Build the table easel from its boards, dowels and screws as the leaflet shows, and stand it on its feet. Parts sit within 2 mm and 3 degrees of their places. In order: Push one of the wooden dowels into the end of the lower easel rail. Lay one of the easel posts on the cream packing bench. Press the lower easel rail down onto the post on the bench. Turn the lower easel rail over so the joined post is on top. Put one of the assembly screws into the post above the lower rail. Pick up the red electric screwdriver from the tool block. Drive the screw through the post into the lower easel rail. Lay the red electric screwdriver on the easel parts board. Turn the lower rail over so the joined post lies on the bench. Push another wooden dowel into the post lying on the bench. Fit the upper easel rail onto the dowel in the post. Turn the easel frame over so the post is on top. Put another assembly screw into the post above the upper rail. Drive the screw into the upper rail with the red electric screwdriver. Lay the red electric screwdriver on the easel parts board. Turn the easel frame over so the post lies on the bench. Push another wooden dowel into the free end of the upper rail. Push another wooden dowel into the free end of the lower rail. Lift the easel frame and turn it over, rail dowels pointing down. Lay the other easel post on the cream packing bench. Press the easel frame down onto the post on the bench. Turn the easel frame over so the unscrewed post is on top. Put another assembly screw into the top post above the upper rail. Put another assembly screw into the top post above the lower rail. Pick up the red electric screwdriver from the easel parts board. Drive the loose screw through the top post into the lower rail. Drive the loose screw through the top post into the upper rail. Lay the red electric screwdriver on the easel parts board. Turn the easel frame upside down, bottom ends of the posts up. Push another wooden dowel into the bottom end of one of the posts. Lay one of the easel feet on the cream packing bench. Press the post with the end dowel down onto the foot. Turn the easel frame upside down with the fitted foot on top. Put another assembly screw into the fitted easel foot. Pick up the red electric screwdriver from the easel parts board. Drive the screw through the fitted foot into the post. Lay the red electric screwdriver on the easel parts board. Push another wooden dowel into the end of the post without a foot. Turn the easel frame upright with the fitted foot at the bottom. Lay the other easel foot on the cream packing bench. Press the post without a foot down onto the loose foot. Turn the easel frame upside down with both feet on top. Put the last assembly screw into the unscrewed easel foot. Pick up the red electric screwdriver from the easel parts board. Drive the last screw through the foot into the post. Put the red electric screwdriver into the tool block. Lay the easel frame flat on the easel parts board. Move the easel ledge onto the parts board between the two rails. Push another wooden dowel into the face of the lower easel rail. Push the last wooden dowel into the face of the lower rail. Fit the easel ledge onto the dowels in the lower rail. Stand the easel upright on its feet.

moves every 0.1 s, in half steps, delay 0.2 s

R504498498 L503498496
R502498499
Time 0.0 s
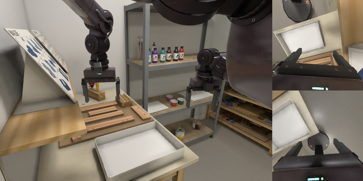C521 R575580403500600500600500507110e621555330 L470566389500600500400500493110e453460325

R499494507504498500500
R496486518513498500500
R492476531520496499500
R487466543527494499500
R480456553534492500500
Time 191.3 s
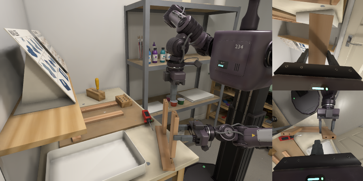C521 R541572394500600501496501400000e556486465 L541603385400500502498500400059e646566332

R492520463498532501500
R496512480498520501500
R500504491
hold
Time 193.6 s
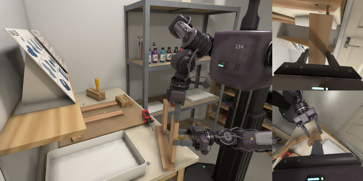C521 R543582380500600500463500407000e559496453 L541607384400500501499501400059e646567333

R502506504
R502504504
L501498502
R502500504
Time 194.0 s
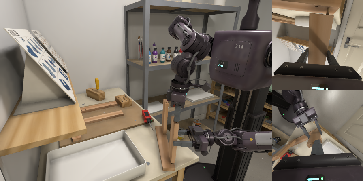C521 R543584380500600500463500407000e558497452 L541608384400500501499501400059e646567333

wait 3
R503500505
R502502504 L502498504
R502504504
R502506504
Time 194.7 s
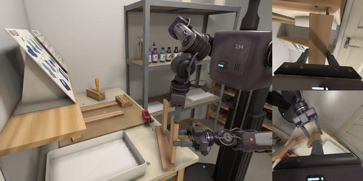C521 R543585380500600500463500407000e558497453 L541608384400500501499501400059e646567333

R502506504
R502506504
R502508504 L502498504
R502512504 L502500504
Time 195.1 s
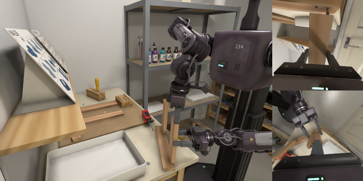C521 R543586380500600500463500407000e558498452 L541608384400500501499501400059e646568334

R502516504 L500502504
R502518504 L499502503
R502520504 L499500503
R500522504 L499502503
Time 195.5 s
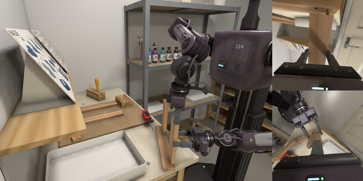C521 R543587380500600500463500407000e558499452 L541609384400500501499501400059e646568334

R500526504 L499502503
R500528504 L499502503
R500530504 L499502503e493498499
R500534504 L499502503
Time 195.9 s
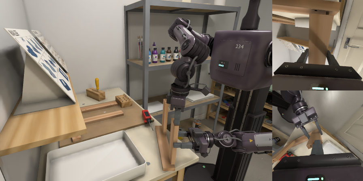C521 R543588380500600500463500407000e558500452 L541610384400500501499500400059e646569335

R500536504 L499502503
R500538504
R500540504 L499500503
R500540504
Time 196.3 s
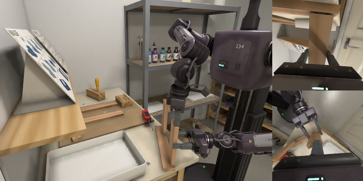C521 R543589380500600500463500407000e558500452 L541611384400500501499500400059e645569335

R500540504
hold
R500540504
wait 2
L499496503500500500520
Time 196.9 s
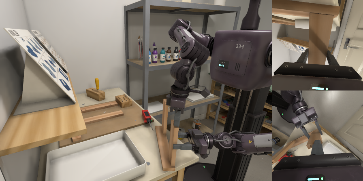C521 R543589380500600500463500407000e558501451 L541612384400500501499501400059e645569335

hold
hold
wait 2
L500504500499500498500
R500536504
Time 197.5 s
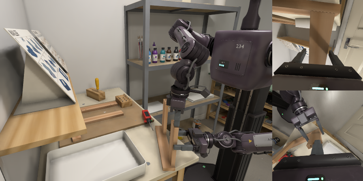C521 R543590380500600500462500407000e558501451 L541611385400500501499501400079e645569335

R500530504
R500520504 L494500501
R500504504 L487500500
R500488504e504486500 L476498501
R500472504 L463498503
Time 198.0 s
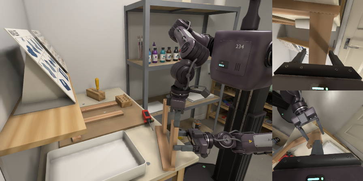C521 R543590380500600500463500407000e558501452 L540611384400500501499500400079e644569335

R505464504 L455496505
R506472503 L450496508
R503486505 L454498506
L463498503e473498509
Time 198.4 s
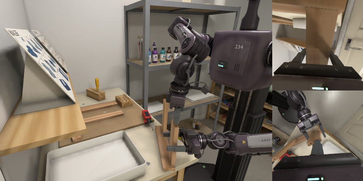C521 R543584380500600500463500407000e559497453 L531611384400500501499500400079e639570337

L478500500502502499500
L489500501
R504500503 L497498504500500500500
hold
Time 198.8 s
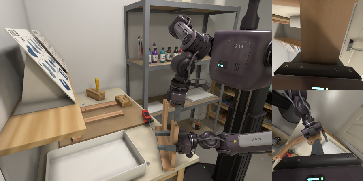C521 R543584380500600500463500407000e559496453 L524611384400500502498501400079e636570338

hold
L499500503500500500460
L501500502500500500460
L501500502498500501460
hold
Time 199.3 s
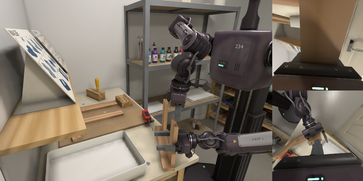C521 R543584380500600500463500407000e559496453 L523611385400500502498501400079e636570338

hold
L501500502500500500460
L501500502500500500490
L501500502500500500490
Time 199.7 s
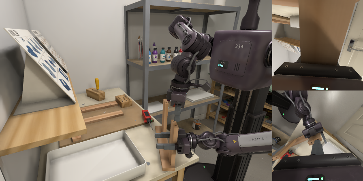C521 R543584380500600500463500407000e559496453 L523611385400500502498501400059e636570339

L501500502500500500490
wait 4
R498500513500502500500
R492504527500504500520
R482508548500506500500
R474510566500510500500
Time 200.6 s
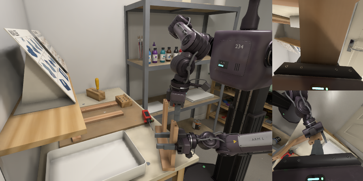C521 R542584383500600500461500408000e557496455 L523611385400500502498501400059e636570339

R467514583500514500500
R463516594500514500500
R461518597500514500500 L501498502
R461518597500516500500e476502578 L500492504498500501500
